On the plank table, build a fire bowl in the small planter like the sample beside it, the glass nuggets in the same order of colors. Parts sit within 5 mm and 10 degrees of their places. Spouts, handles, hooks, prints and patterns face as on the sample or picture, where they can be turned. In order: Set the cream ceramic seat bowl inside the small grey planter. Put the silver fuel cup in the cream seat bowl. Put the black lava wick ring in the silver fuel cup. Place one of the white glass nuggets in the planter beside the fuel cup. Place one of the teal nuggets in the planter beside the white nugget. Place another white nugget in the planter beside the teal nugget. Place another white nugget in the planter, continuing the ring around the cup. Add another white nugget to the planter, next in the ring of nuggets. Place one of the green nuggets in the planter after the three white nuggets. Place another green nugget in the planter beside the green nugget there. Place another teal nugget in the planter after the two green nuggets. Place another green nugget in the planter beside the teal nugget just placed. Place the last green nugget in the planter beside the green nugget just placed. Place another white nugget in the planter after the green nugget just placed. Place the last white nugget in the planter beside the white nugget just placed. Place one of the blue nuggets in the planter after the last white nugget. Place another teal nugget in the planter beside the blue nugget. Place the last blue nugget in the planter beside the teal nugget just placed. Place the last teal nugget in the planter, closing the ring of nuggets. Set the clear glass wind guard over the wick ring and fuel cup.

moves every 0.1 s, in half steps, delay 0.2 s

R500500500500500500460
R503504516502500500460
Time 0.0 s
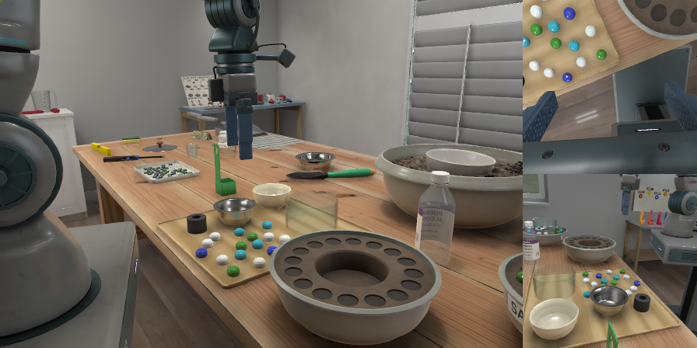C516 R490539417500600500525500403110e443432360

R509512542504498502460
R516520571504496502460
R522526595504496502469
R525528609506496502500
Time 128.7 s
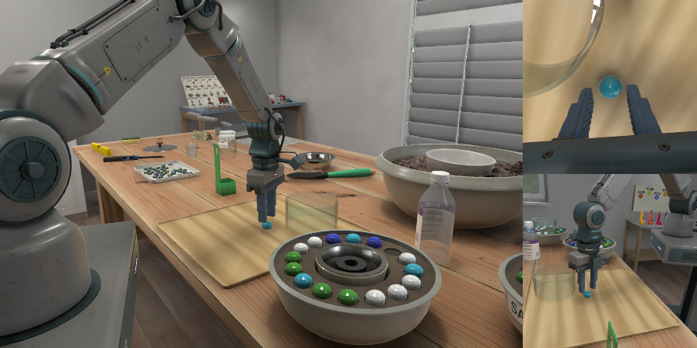C516 R501596478500600500452500413034e469477422

R500524500
R500518502
R500510500
hold
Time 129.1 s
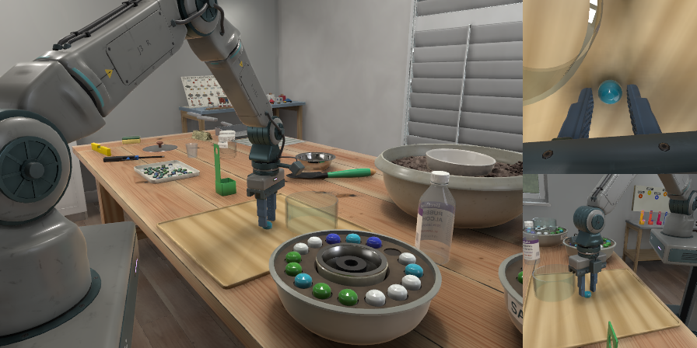C516 R501599478500600500452500413034e470480423

hold
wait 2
R500500500500500500466
hold
hold
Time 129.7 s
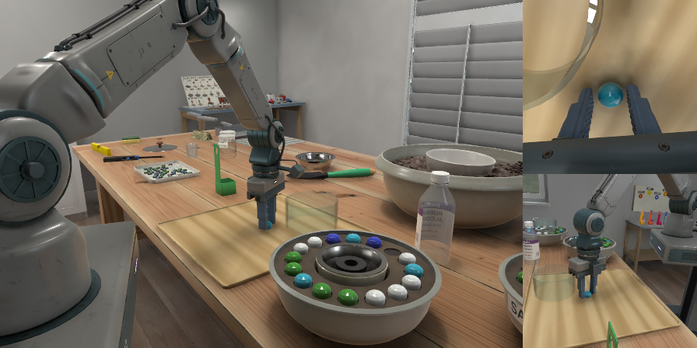C516 R501600478500600500452500413034e470480423

hold
hold
hold
R500476498500502500500
R502448496500504500500
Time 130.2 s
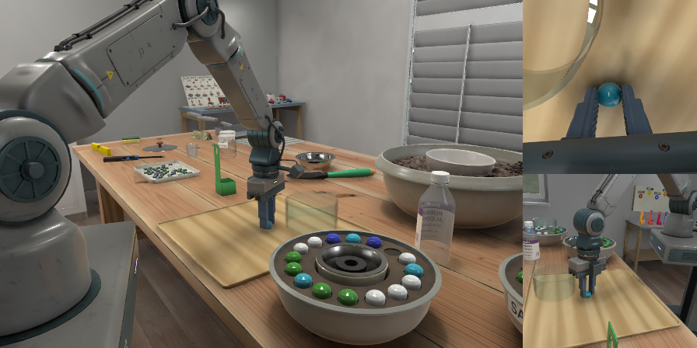C516 R501600478500600500452500413023e470480423

R511420485500506500500
R520408471500508500500
R535408456500510500500
R542418441500510500500
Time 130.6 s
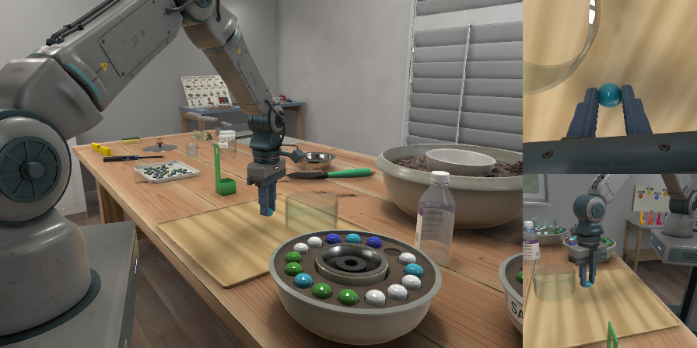C516 R503589476500600500449500414023e468474420

R552434431498510500500
R557444424498510500500e519458443
R561454418500510500500
R563462414500510500500
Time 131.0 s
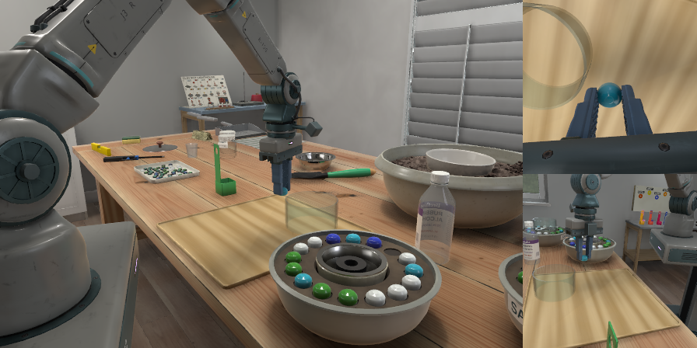C516 R513572462500600500442500419023e469460406

R563468414500510500500
R565474414498510500500
R565478412498510500500
R565482412500510500500
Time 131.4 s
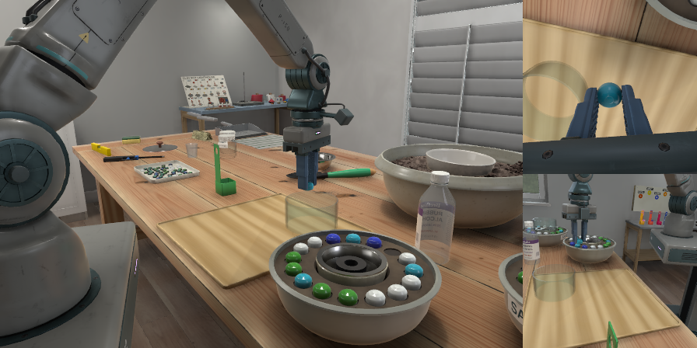C516 R526565444500600500436500423023e474455396

R565486412500510500500
R567492412500510500500
R567502412500510500500
R565514412500510500500
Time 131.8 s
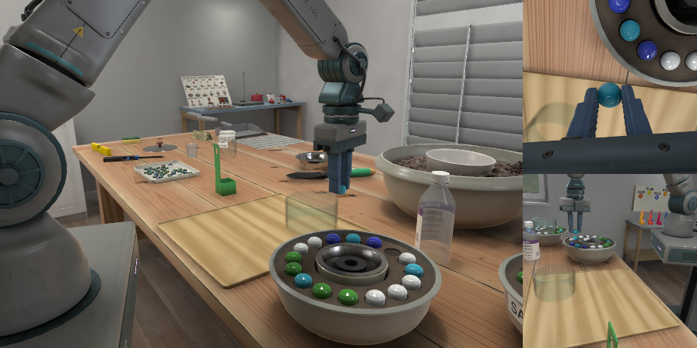C516 R540562425500600500431500428023e479453387

R561532418500510500500
R554550429500510500500
R539570450500508500500
R522580471500508498500
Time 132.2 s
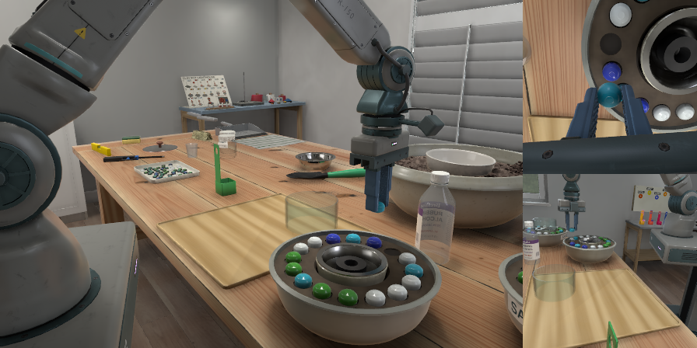C516 R551566410500600500426500432023e485455383

R509566487
R502542496
R500518500500500500500
hold
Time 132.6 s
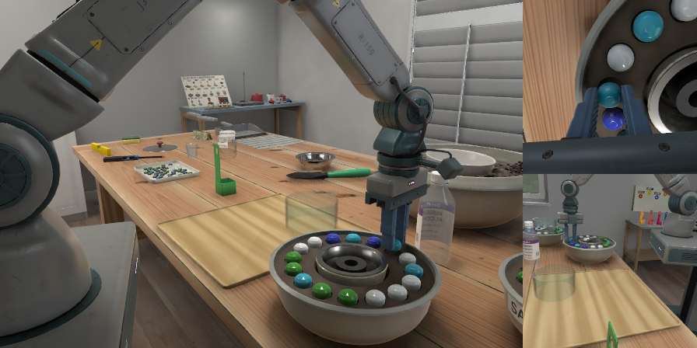C516 R556581404500600500423500436023e494463383

hold
R498500500
R498500500500500500510
hold
hold
